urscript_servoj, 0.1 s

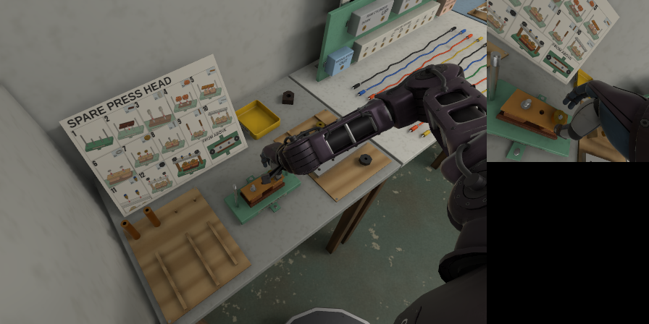R joints 23 72 -57 118 19 -73 99, 402 -345 86, 1 0 -100, 76 -65 1, 37, tips 13 14 104, 20 64 105, 5 64 105, -8 34 55, -18 33 49. Torso joints 759. Base. Camera 245 63 741, 30 -50 -81, -90 -44 -6
servoj([0.4032, 1.2527, -0.9897, 2.0669, 0.3311, -1.2749, 1.7324])
rq_move(138)
set_thumb([0.013, 0.014, 0.104])
set_index([0.020, 0.064, 0.105])
set_middle([0.005, 0.064, 0.105])
set_ring([-0.008, 0.034, 0.055])
set_little([-0.018, 0.033, 0.049])
set_torso([0.759])
set_base([0.000, 0.000, 0.0000])

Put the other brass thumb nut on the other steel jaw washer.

servoj([0.4558, 1.3702, -0.9262, 2.1725, 0.4729, -1.3139, 1.6782])
rq_move(136)
set_ring([-0.008, 0.034, 0.056])
set_base([0.000, 0.000, 0.0003])
